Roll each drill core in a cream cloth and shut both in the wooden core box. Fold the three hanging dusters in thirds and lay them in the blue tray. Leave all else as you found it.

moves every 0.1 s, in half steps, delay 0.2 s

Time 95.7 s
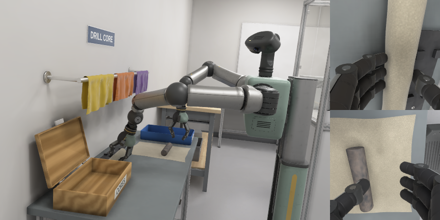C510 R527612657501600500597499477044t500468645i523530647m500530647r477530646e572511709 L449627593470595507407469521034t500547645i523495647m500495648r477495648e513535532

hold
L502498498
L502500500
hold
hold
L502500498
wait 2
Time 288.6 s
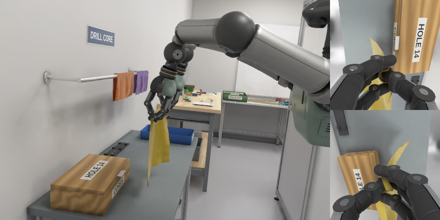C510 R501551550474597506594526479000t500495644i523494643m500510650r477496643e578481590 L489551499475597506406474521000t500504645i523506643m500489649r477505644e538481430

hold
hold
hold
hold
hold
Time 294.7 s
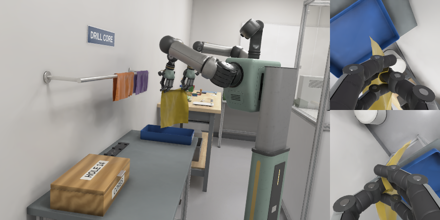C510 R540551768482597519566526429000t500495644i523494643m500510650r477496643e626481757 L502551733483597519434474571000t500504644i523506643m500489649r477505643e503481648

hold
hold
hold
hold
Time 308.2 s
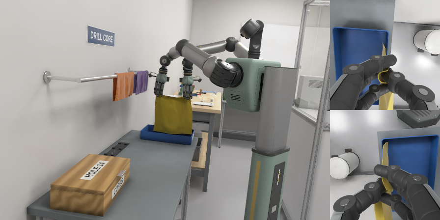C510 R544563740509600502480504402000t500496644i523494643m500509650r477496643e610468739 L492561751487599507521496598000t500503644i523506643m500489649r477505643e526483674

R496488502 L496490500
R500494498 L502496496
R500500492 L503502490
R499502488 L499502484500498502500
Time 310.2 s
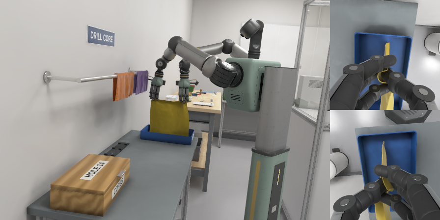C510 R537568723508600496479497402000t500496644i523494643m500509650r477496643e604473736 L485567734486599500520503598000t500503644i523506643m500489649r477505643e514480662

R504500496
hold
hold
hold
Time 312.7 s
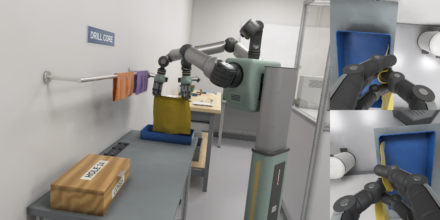C510 R541563741508600498479500402000t500496644i523494643m500509650r477496643e609469739 L490562752486599502521501598000t500503644i523506643m500489649r477505643e532489680

R499512488 L497512486
R497516482 L497516480
R497518480 L497518476
R495518478498500500500 L498518474500498500500
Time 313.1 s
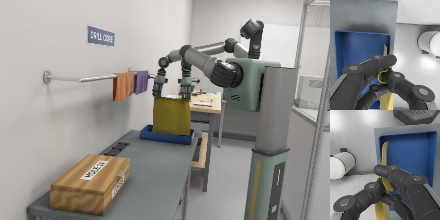C510 R541566740508600498479500402000t500496644i523494643m500509650r477496643e609470739 L490565751486599502521501598000t500503644i523506643m500489649r477505643e532490680

R495520476496500500500 L498520472498498500500
R496522474496500502500 L498522472496500500500
R498524474496500502500 L496524472494500502500
R497526476496500502500 L496524472
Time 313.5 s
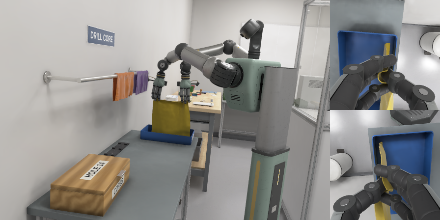C510 R540570735509600496479498402000t500496644i523494643m500509650r477496643e607473739 L488569746486599501520502598000t500503644i523506643m500489649r477505643e525488675

R496526474496502502500 L496526472496500502500
R496526470496502502500 L496526470496498502500
R496526470496500502500 L496526468494498500500
R496524472496500502500 L496524470496500500500
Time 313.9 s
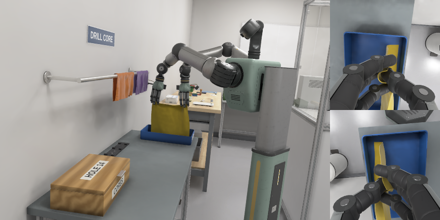C510 R539576730507599493479495402000t500496644i523494643m500509650r477496643e605477741 L487575741485599497520506598000t500503644i523506643m500489649r477505643e521488672

R496522474494500500500 L496524470496500502500
R495518476494500502500 L498518474496500502500
R497516478496500502500 L497514478496500502500
R499510484 L499510482
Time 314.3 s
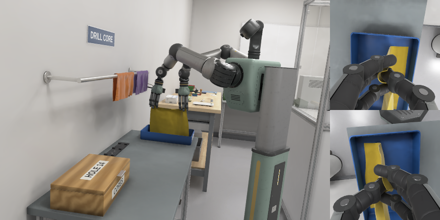C510 R537582724507599489479491403000t500496644i523494643m500509650r477496643e603481741 L485581735485599494520509598000t500503644i523506643m500489649r477505643e517489669

R501506490 L501504486498498500500
R500500494 L500500492
hold
hold
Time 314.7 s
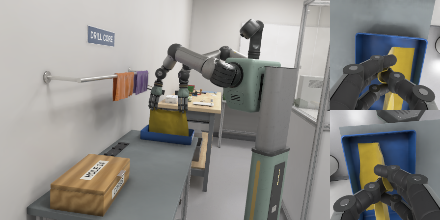C510 R536584721507599488479490403000t500496644i523494643m500509650r477496643e602484741 L485583732484598492519511598000t500503644i523506643m500489649r477505643e515490668

L504498498
hold
hold
hold
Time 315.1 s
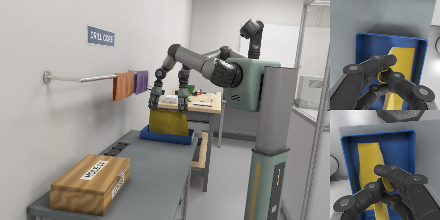C510 R536584721507599488479490403000t500496644i523494643m500509650r477496643e602484741 L485583732484598492519511598000t500503644i523506643m500489649r477505643e515490668

hold
R502504494 L502502492
R503508490 L503506488
R501510488 L501510488
R500510494 L500512492
R504512504 L504514502502502500500
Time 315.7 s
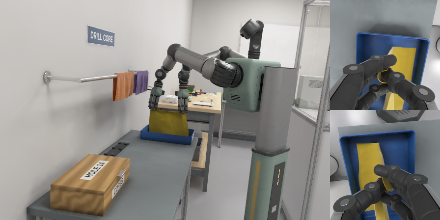C510 R536585720507599488479490403000t500496644i523494643m500509650r477496643e601484741 L485584731484598492519511598000t500503644i523506643m500489649r477505643e514490667

R505514512502500500500 L505514510504502500500
R507516516 L507514514504500500500
R509516517504500500500 L507514516504500500500
R507514516 L509514517
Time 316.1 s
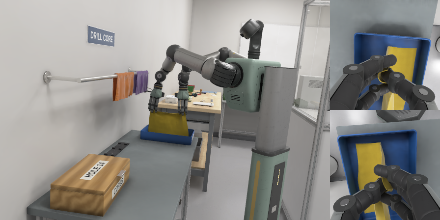C510 R536588721507599489479490403000t500496644i523494643m500509650r477496643e601486742 L485587731484599494520509598000t500503644i523506643m500489649r477505643e513492667

R507514516504500500500 L509514517504500498500
R507516518e494504498 L509514519
R507516520504498498500 L507516518504500500500
R507514520 L507516518504502500500
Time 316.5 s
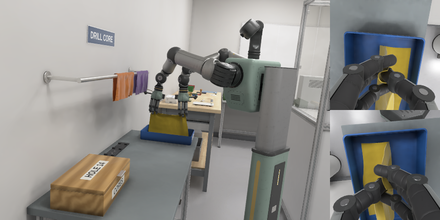C510 R537592725507599491479493403000t500496644i523494643m500509650r477496643e601488743 L486591735485599496520507598000t500503644i523506643m500489649r477505643e515495669

R509516519504500500500 L507516518504502500500
R509516519 L509516519504500500500e513534519
R509518521504500500500 L509516519504500500500e511538517
R507516522 L509518519504500498500
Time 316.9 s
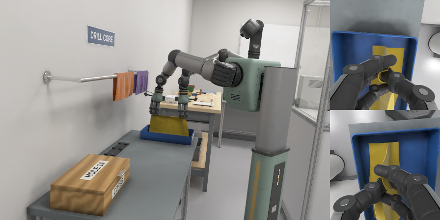C510 R538595729508600494479495402000t500496644i523494643m500509650r477496643e601488743 L487594740485599499521504598000t500503644i523506643m500489649r477505643e517498672

R507516518504500498500 L507516518
R507516518504500498500 L507516516504500500500
R507516518504500500500 L509514517
R507514518504500500500 L509514517504502500500
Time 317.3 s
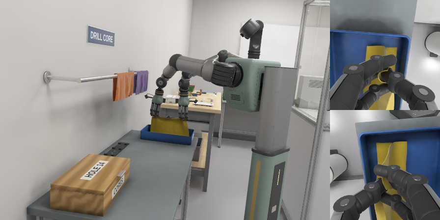C510 R540600734508600496479498402000t500496644i523494643m500509650r477496643e601490743 L488599745486599501520502598000t500503644i523506643m500489649r477505643e519505675

R509514519 L509514517504502500500
R507516516504500500500 L507514514504500498500
R507514516 L507514514
R507512516502500498500 L505514514504500500500
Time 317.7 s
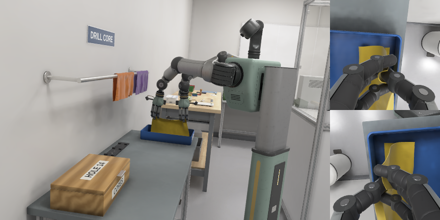C510 R541603738509600499479500402000t500496644i523494643m500509650r477496643e601492744 L489602749486599504521499598000t500503644i523506643m500489649r477505643e522508678

R507512516502500498500 L509512513
R503508508 L506506506
R502502500502500500500
hold
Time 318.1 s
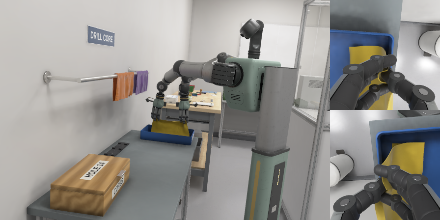C510 R542607742509600501479502402000t500496644i523494643m500509650r477496643e600494745 L490606753487599506521497598000t500503644i523506643m500489649r477505643e526513680

hold
hold
hold
L502500492
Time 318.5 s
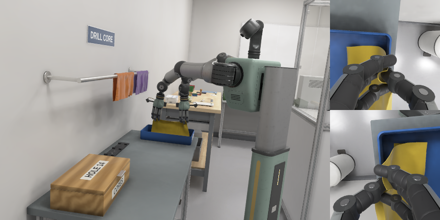C510 R542607743509600501479503402000t500496644i523494643m500509650r477496643e600495745 L491606754487599506521497598000t500503644i523506643m500489649r477505643e527514681

hold
hold
hold
hold
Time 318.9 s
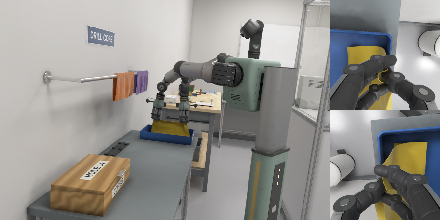C510 R542607743509600501479503402000t500496644i523494643m500509650r477496643e600495744 L490606753487599506521497598000t500503644i523506643m500489649r477505643e526513681

R502502500502498500500 L502502496502500500500
R502508502504498500500 L502508496506500498500
R502514500508500500500e490524497 L502514492508502498500
R500516494508500498500e488526495 L500516492508502498500
R499516490508498498500e485520489 L501516490508500498500
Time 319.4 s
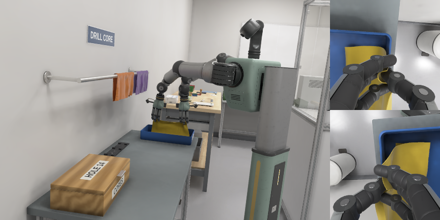C510 R542609743509599504480505402000t500496644i523494643m500509650r477496643e600495744 L491608754488599509521494598000t500503644i523506643m500489649r477505643e524513679

R499514486508498498500 L501514484508500498500
R499514484508500498500 L499514482508502498500
R497514484508500498500 L497514482508502498500
R497516482508500498500 L497514480508500497500
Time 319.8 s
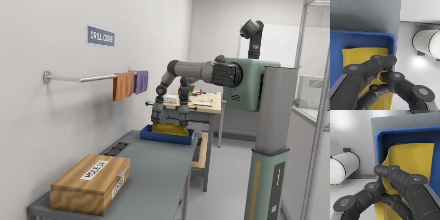C510 R542612741511599510481511402000t500496644i523494643m500509650r477496643e597499743 L490611752489598514522488597000t500503644i523506643m500489649r477505643e516513673

R497516480508500498500 L497514478508500497500
R497514480510500499500 L497514478508502498500
R497514480510498499500e481524481 L499514480510502499500
R497516480508498498500e483528483 L497516478510502499500
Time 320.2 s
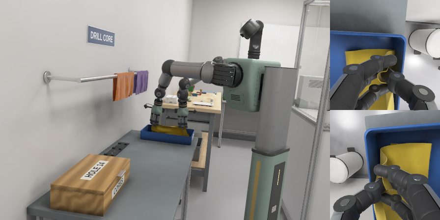C510 R540616737512598516481518403000t500496644i523494643m500510650r477496643e593502738 L489615748491597521523482596000t500503644i523506643m500489649r477505643e508513666

R499516478508500498500e481526479 L497516478508502498500
R497514480510500499500e480526475 L497514480508502498500
R497516478510498499500e480522473 L497514480510500497500
R499516480510500499500 L497514478510500497500
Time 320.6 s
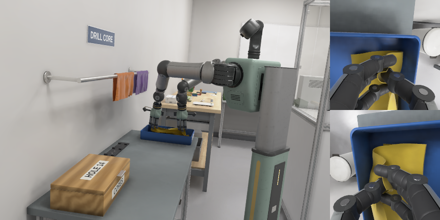C510 R539620733513597522482524405000t500496644i523494643m500510650r477496643e589506734 L488619744492596527524475594000t500503644i523506643m500489649r477505643e502514658

R497514480512500499500 L497514478512502499500
R497514480512498497500 L499512480512502499500
R499512482512498497500 L497512480512502497500
R499512482512500499500 L497512482512502497500
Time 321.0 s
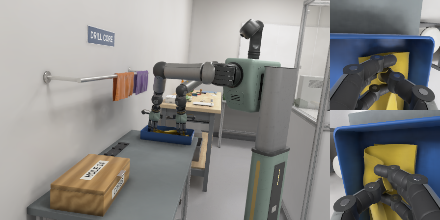C510 R538623729514594530484532407000t500496644i523494643m500510650r477496643e585510728 L487622739494593535524467591000t500503644i523506643m500489649r477505643e496516650

R499512482510500499500 L499510482510502499500
L503506488
R502500496502500500500 L502500496502500500500
hold
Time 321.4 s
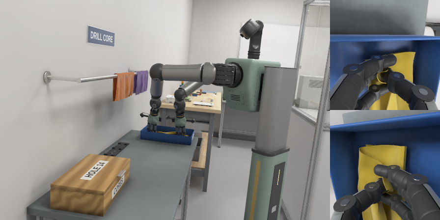C510 R537626725516591538485540410000t500496643i523494643m500510650r477496643e580514720 L486625735496591542525460588000t500503644i523506643m500489649r477505643e492519642

hold
hold
hold
L502498500
R504498500 L502496502
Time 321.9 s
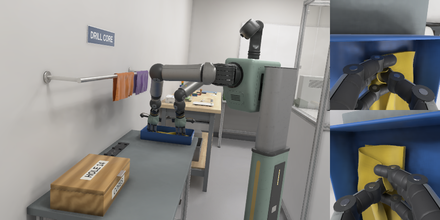C510 R537626725516591538485540410000t500496643i523494643m500510650r477496643e580515719 L486625736496590543524460588000t500503644i523506643m500489649r477505643e492519641

hold
hold
L502498500
hold
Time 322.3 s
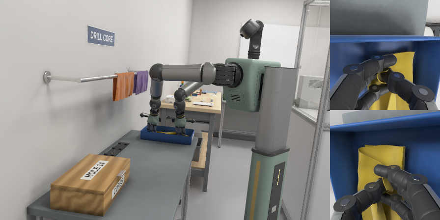C510 R537626725516591538485540410000t500496643i523494643m500510650r477496643e580515719 L486625736496590543524460588000t500503644i523506643m500489649r477505643e492519641

hold
L504498500
hold
R502500496504500500500 L502500496502500498500
R500502492 L500502494504500498500
R501502490502498500500 L501502490
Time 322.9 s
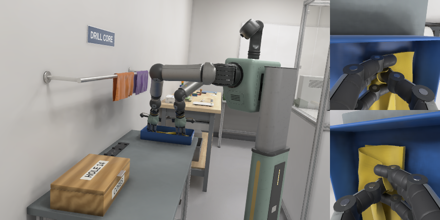C510 R537626725516591538485541410000t500496643i523494643m500510650r477496643e580515719 L486625736496590543524459588000t500503644i523506643m500489649r477505643e492519641

R500500492 L501500490
hold
hold
hold
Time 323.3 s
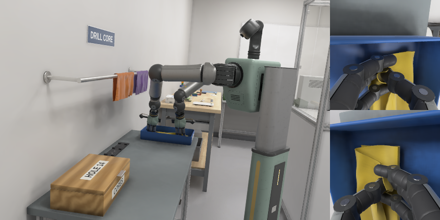C510 R537627723516590540486542410000t500496643i523494643m500510650r477496643e579516717 L485626734497590544524458587000t500503644i523506643m500489649r477505643e491520639

hold
R502498496502502500500t500508495m500484493r500501500 L500498494t500490495i500499500m500514494
R502498492t500500498i500508502m500492495r500508502e496516494 L501498490t500499498i500491502m500507496r500492502
R503498488498502500500t500487501i500519503m500505497r500520503e498516500 L499496486498500502500t500513500i500478503m500495497r500481503
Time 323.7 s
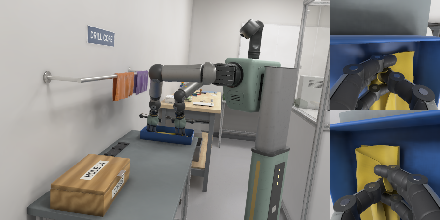C510 R537627723516590540485542410000t500496643i523494643m500510650r477496643e579516717 L485626734497590544524458587000t500503644i523506643m500488649r477505643e491520639

R499498486496500500500t500480502i500524503m500514498r500521503 L499496486496500502500t500522501i500475503m500489497r500473503
R499498484496500500500t500479502i500521501m500515497r500520501 L499498486494500502500t500524502m500487498r500478502
R499498482496500502500t500486501i500516501m500511499r500514501 L499498484t500516501i500486501m500490500r500485501
R499498482496500502500t500493500r500508500 L499498482496500502500t500507500m500496500r500494500
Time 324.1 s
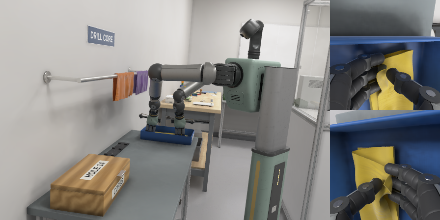C510 R536627721517591539485541410015t500484644i523512646m500517647r477513646e579517716 L485626731496590542524460588014t500515644i523486646m500483646r477486646e490519637

R499498484496500502500t500498500 L497498480494498502500
R499496484494500502500i500502500 L499496482r500498500
R499496484 L499496486496500500500r500499500
R499492486496500502500 L499492486494500502500
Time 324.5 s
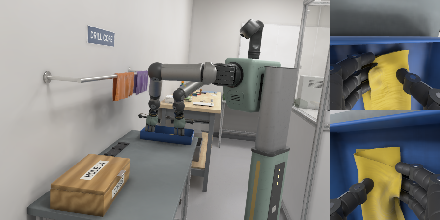C510 R535627717516592536484538409032t500474645i523524647m500524646r477523646e579517715 L484626727495592539524463590031t500525645i523476647m500476646r477477647e490518636

R501490486494502502500 L499488486
R501482490 L499482488496500502500
R501474490496500500500 L501476490494500502500
R502464494496500502500 L502464496
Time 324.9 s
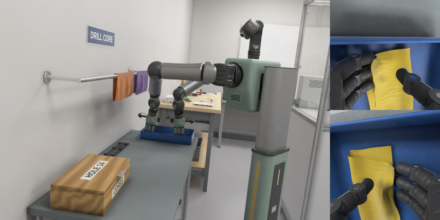C510 R534625714515594532483534408032t500474645i523524646m500524646r477524646e579516716 L483624724494593536524466591031t500525645i523476647m500476646r477476647e489516635

R504456500496500502500 L504454500496498502500
R506446504494500502500e509458517 L504444504494498502500
R505438508e511446515 L505436510
R505436510496500502500e513448515 L505436512496500500500
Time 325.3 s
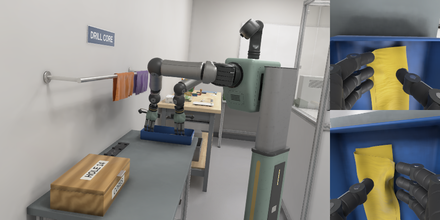C510 R534617713514595529483531407032t500474645i523524646m500524646r477524646e580512719 L483616724493594533524470592031t500525645i523476647m500476646r477476647e489512634

R507442510494500500500e513450511 L505442510494500500500
R507454512494502500500e512456507 L505452512494500502500
R505468510e510470505 L505468510
R504482504498500500500 L504482504
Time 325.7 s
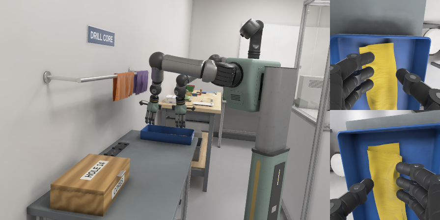C510 R535604715514596526483528405032t500474645i523524646m500524646r477524646e583499723 L483603726493595530524473593031t500525645i523476647m500476646r477476647e491504636

L502492500498498500500
hold
hold
hold
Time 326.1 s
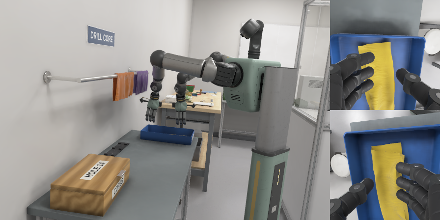C510 R535601716514596524482526405032t500474645i523524646m500524646r477524646e585495723 L483600727492596528523474594031t500525645i523476647m500476646r477476647e492501638

hold
R504498500 L506498500
hold
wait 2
B498499503
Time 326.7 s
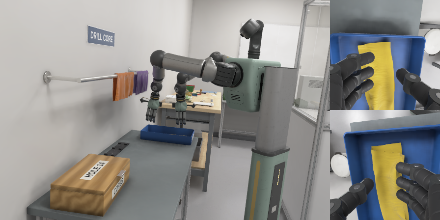C510 R535601716514596524482526405032t500474645i523524646m500524646r477524646e585495723 L484600727492596528523475594031t500525645i523476647m500476646r477476647e492501639

L504498500 B494495512
B487490526
B480485540
R508494497500500502500 B475480551
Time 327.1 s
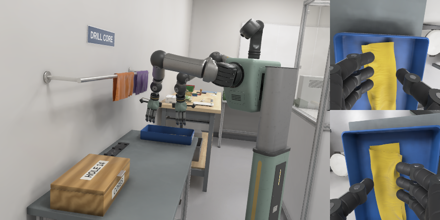C510 R535602714514596524485526405032t500474645i523524646m500524646r477524646e585495723 L483601724492596527521475595031t500525645i523476647m500476646r477476647e493501636

B471476559
B467473568
L502500502 B465472572
B465471574
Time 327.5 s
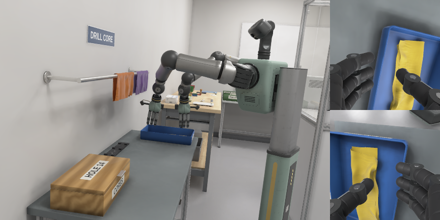C510 R538601695509596526500526403032t500474645i523524646m500524646r477524646e585495714 L486600696487596526505474597031t500525645i523476647m500476646r477476647e507501614

R504500500 B465471573
B466472571
B469475564
B473478556
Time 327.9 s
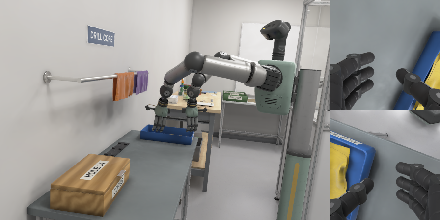C510 R546601671503596527522526406032t500474645i523524646m500524646r477524646e588495700 L494601661482596522483474595031t500525645i523476647m500476646r477476647e534502586

B478482546
B484487533
B491493519
hold
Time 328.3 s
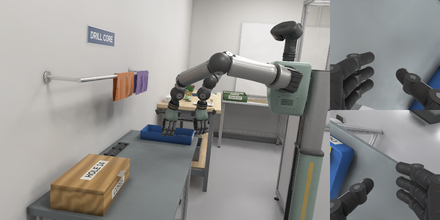C510 R555601656498596527536526411032t500474645i523524646m500524646r477524646e592495690 L506600638478596519469474591031t500525645i523476647m500476646r477476647e558502569

hold
hold
hold
hold
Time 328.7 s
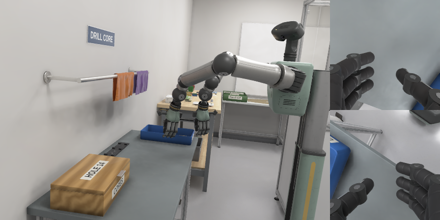C510 R556602654498596527538526411032t500474645i523524646m500524646r477524646e593495688 L507601635478596519467475591031t500525645i523476647m500476646r477476647e563502566

hold
hold
hold
hold
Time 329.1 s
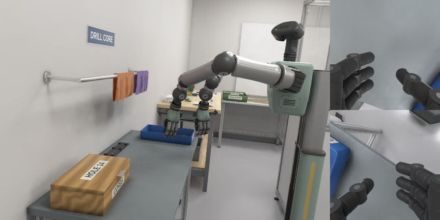C510 R556601654498596527538526411032t500474645i523524646m500524646r477524646e593495688 L507600635478596519467474591031t500525645i523476647m500476646r477476647e563501566

hold
R491488519500488502500 L504488504502490500500i500501500
R480478539502478504500t500504499i500498500m500498500r500499500 L505480508506478500500t500496499i500503499m500501499r500502499
R473474548502474506500t500501500i500499500m500499500 L505476510506474500500t500499500i500501500m500501500r500501500
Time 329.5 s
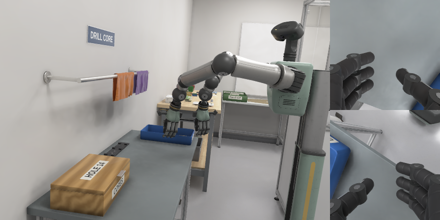C510 R556601654498596527539526412032t500474645i523524646m500524646r477524646e593495688 L507600635478596519466474590031t500525645i523476647m500476646r477476647e563502566

R473476546500472506500t500504499i500498500m500499500 L505478510506474498500t500497499i500502499m500501500r500502500
R473476546500472506500t500499500i500499500 L505476510506474498500t500501501i500499501m500500501r500500501
R473476546502474506500 L505478508506474500500i500499500
R473476546502474506500 L503476508508474500500i500499500
